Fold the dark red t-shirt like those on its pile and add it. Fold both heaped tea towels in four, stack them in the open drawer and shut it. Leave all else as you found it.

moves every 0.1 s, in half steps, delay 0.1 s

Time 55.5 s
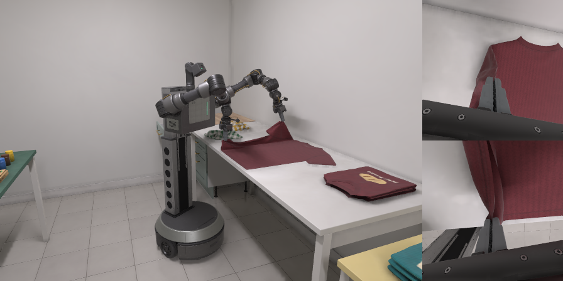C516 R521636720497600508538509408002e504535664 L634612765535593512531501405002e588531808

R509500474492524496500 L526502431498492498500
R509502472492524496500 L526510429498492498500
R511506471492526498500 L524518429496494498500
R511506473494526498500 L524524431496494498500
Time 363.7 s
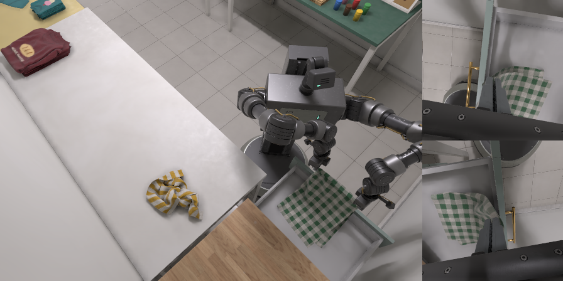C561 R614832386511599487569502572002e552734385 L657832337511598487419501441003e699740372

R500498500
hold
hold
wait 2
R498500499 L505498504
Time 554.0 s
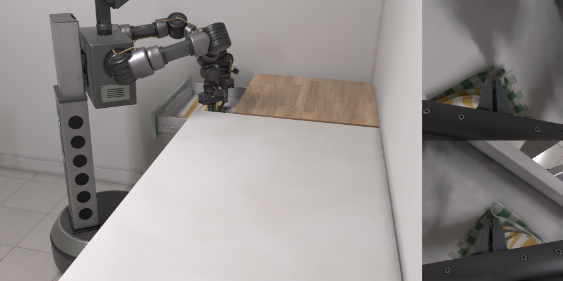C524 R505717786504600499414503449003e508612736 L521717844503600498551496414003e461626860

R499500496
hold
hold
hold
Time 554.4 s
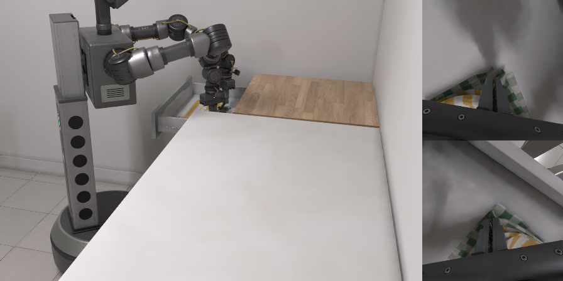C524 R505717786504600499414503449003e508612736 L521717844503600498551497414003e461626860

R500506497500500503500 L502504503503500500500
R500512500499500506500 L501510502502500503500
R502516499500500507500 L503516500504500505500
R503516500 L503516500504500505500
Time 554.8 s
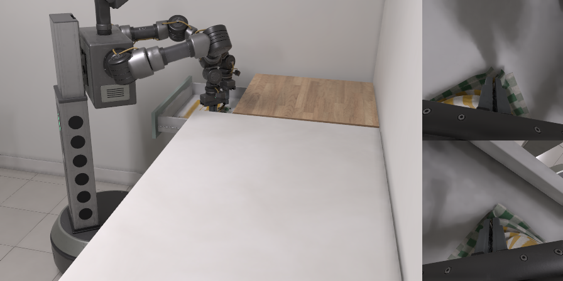C524 R506719786502600500414502449003e508614736 L521719844502600499551498414003e462628857

R502510499500500503500
hold
hold
hold
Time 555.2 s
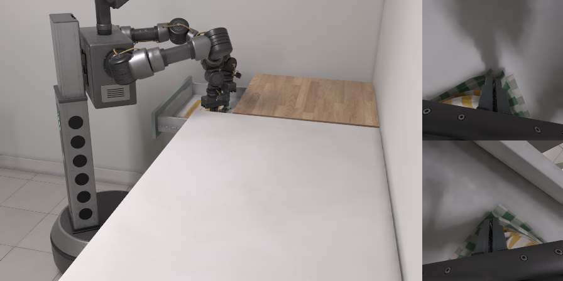C524 R506720786500600500414500449003e509615736 L522720844500600500551500414003e463629855

L500500500
hold
R500498500500500500515 L500498503501498502515
hold
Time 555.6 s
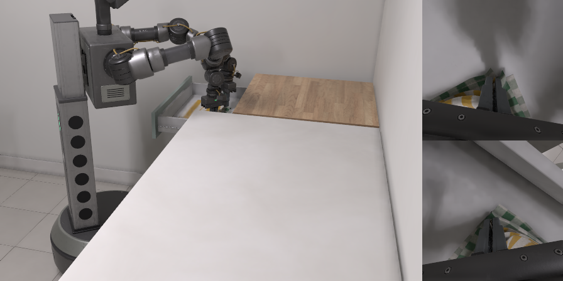C524 R506720786500600500414500449003e509615736 L522720844500600500551500414003e463629855

R502496499500500500535 L500496500500500500535
R502496499 L499496498
R500494500500500500529 L500492500500500500535
R498492501 L500492500
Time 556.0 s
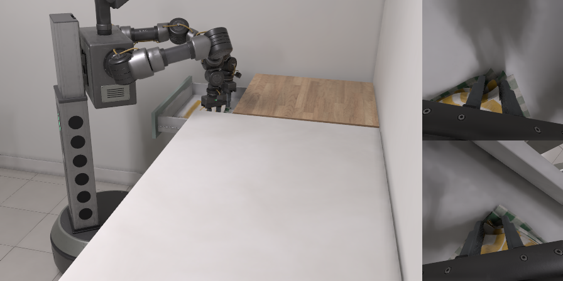C524 R506720786500600500414500449045e509615736 L522720844500600500551500414042e463629855

R500486500500500500514 L500486500500500500517
R500478500e493476500 L499480498
R500478500e493476500 L500478500
Re496486501
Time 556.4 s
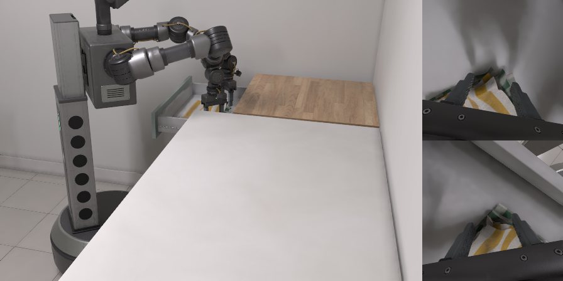C524 R506717786500600500414500449066e508611736 L522717844500600500551500414066e462627855

hold
hold
hold
R497478500 L498478501
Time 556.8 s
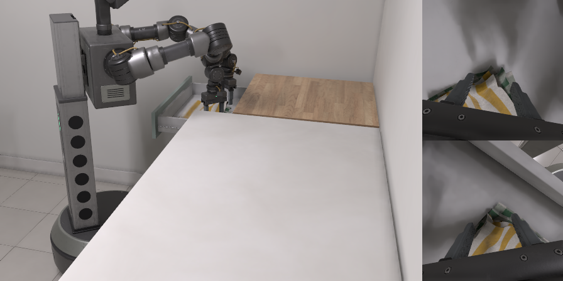C524 R506716786500600500414500449066e507611736 L522716844500600500551500414066e462626855

R497456500 L497456500
R497438500 L497438500
R496434498 L494434499
R494430499 L494428502
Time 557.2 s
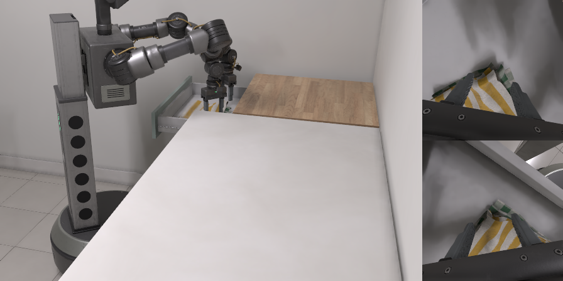C524 R506707786500600500414500449066e505604733 L521707844500600500551500414066e461619856

R492426499499500498497 L492426506500500497497
R489422498 L489422506
R486422498499500496500 L485422506499500496500
R485428496498500494500e471444492 L483426508499500496500
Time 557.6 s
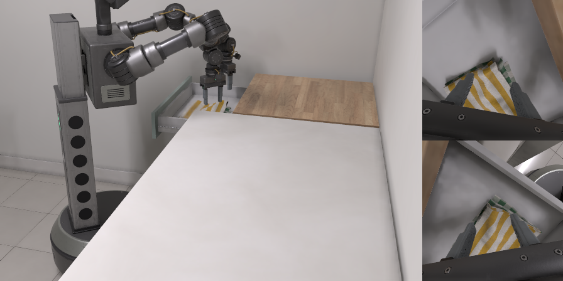C524 R504692786501600500414501449063e501594730 L520692845502600500551499414063e457608859

R485432496498500494497e468444494 L484432509498500494497
R485438496498500494500 L484440509498500494500
R485448496498500494500 L484448509498500494500
R490468497 L489466506
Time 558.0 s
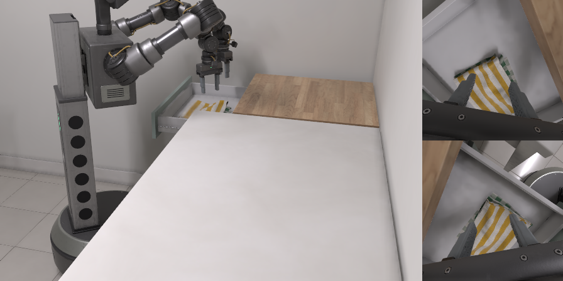C524 R501681785505600499414504449060e497586729 L517681846505600499551496414060e453601864

hold
hold
hold
hold
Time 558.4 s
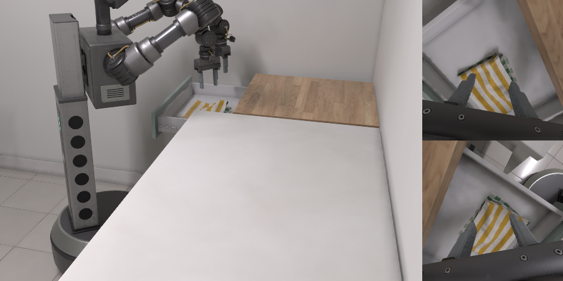C524 R500677785507600498414505449060e495583728 L516676847507600499551495414060e451598866

R496492498500504500500 L481500512500506497495
R492486496501508502500 L465500526500514493490
R491482494501512502500 L452502536498518491500
R488482494501514502500 L447502540499520488495
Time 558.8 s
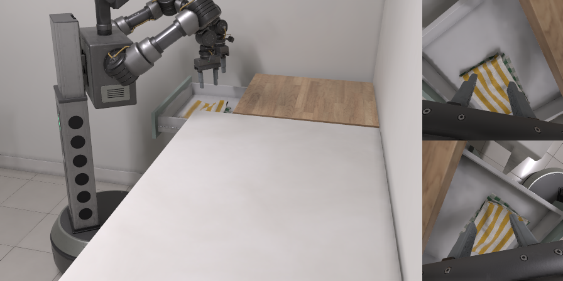C524 R499675784506600498412505452060e494582727 L512677850510600498546494411050e446596876

R487482492501516502500 L444504539499522488500
R487482490501518502500 L442504539500522487493
R486480491501518502500 L440508540502522489500
R486478491501518502500 L436510541502524489493
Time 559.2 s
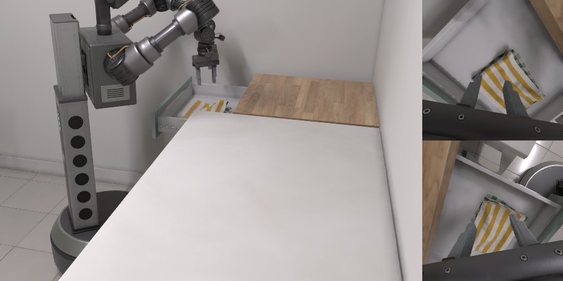C524 R497671783505600499407504462060e493580724 L501678858517598496532490406038e435595893

R484478489501520502500 L434510542500524487500
R483478488501522502500 L431512542502524486493
R482478486502522503500 L427514540504524485500
R482478486502522503500 L424518539505526486492
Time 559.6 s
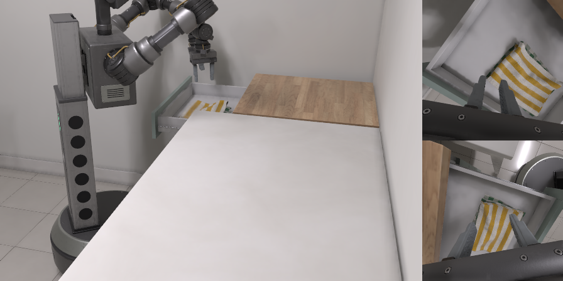C524 R494667781504600499403504476060e492578721 L487680866526596494515490402024e420598908

R481480484501524504500 L420526540505526486500
R479480486501524504500e487486482 L418532541505526486493
R479480486500524503500 L419540538505524486500
R479480486500524503500 L425542534505522486500
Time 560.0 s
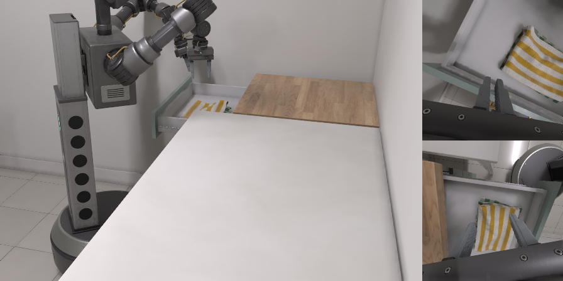C524 R491664778502600500401502490060e491577717 L474684873533594492498492400008e407602919

R478480484500526503500 L436546528505520486500
R480482483501528502500 L447550522505518486492
R477482482501530502500 L460558517504514485500
R474482482500532500500 L470564513502512483500
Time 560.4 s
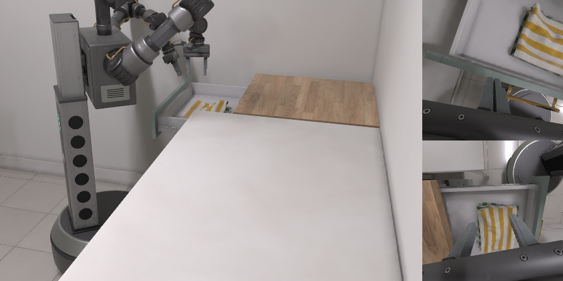C524 R486659775500600500401500510060e488574712 L460695880542590489482497402000e388617930

R472482483500532500500 L479570508501510484500
R474484485500532500500 L485572506501508484500e456564515
R475486484500532500500 L492572503499504486500
R476490485498528501500 L500564500498502484500
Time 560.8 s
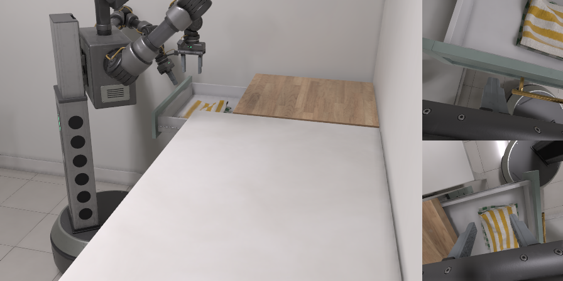C524 R480656772500600500405500532060e486572709 L456709882551585487476500403000e379630933

R480492487500526503500 L508558497495500484500
R483492490501522502500 L510550497496500485500
R490496493500514500500 L509530498497500490500
L506510498499500496500
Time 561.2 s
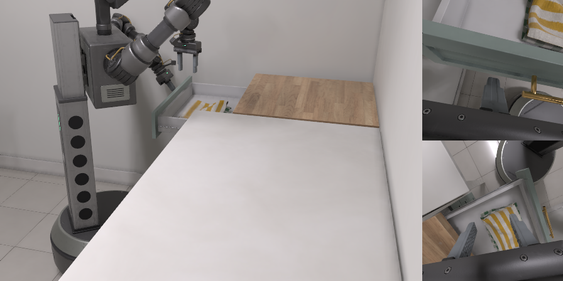C524 R476654769500600500412500548060e485572707 L457720881559580485475500403000e375640934

R500500500 L502500499
hold
L500500500
hold
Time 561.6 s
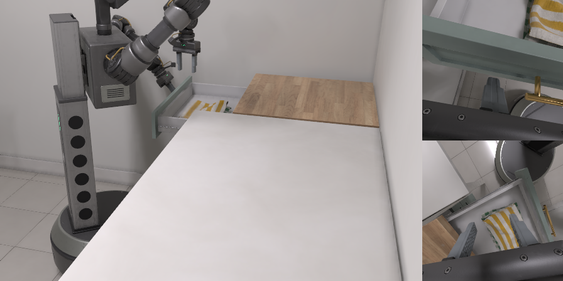C524 R476654769500600500413500549060e485572707 L457721881560579485475500403000e375640934

L502500499
L512500496499500498500
L522500493499500496500
L531500492499500496500
L536500491499500496500
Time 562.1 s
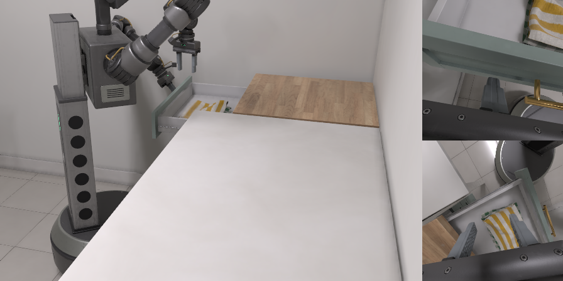C524 R476654769500600500413500549060e485572707 L459721881561578485475500403000e377640934

L543498488498500494500
L552498486498500494500
L556498485498500494500e550502493
L560498483500500493500e556498491
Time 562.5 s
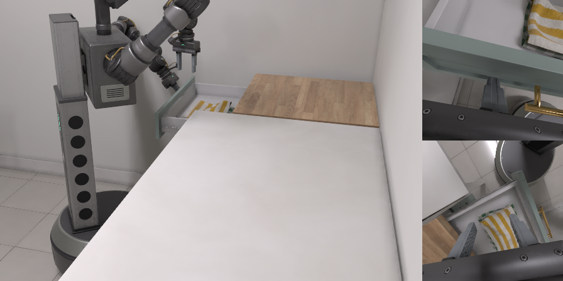C524 R476654769500600500413500548060e485572707 L468721878563576484475500403000e386641932

L562498483500500493500
L567498482498500494500
L570498483498500494500
L573498480498500494500
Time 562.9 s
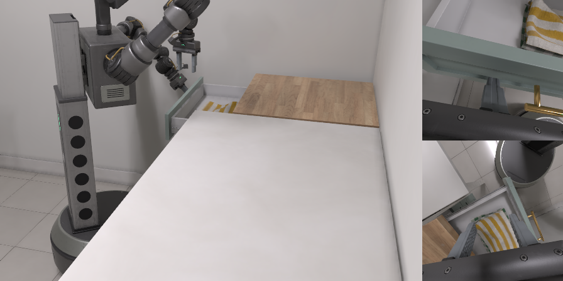C524 R476654769500600500413500548060e485572707 L479721876566573483475500403000e395641931

L573498480498500491500
L576498481498500491500
L576498481500500493500
L576498481498500494500
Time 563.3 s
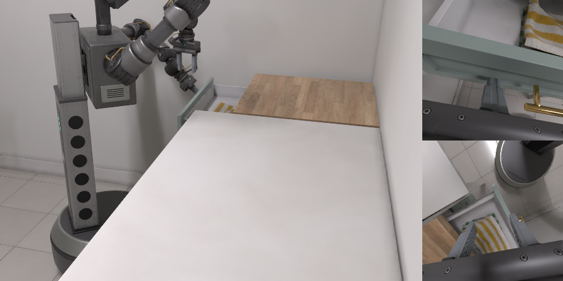C524 R476654769500600500413500549060e485572707 L493721872569570482475500403000e406644927

L576500481498500494500e554506475
L574500482498500491500e553510470
L573500480498500491500e552512469
L571500482500500493500e549514468
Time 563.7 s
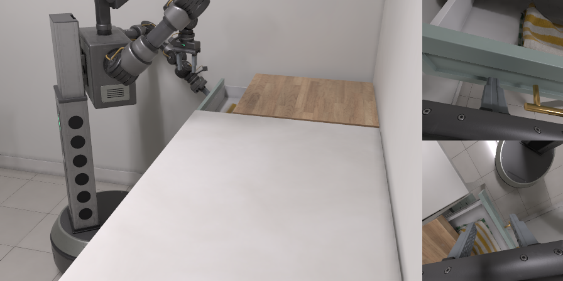C524 R476654769500600500413500549060e485572707 L509721868573566481475500403000e419646920

L568500481498500494500e548514467
L565500484498500494500e543514468
L561500484498500494500e538510471
L559500486500500493500
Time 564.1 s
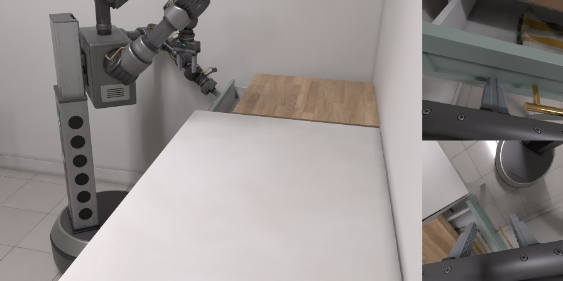C524 R476654769500600500413500549060e485572707 L523721864576562480475500403000e428649913

L555500486
L550500487499498496500
L544498489499498496500
L540498490499500496500
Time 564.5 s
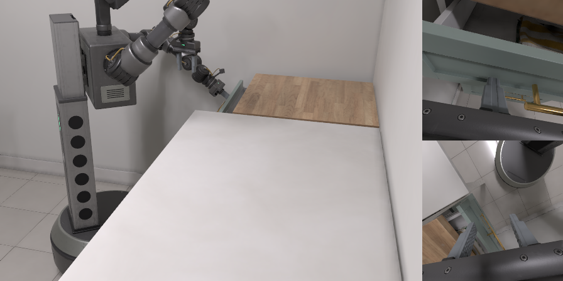C524 R476654769500600500413500549060e485572707 L533721861578560480476500403000e434651908

L536498491499500496500
L531498492
L519500496
hold
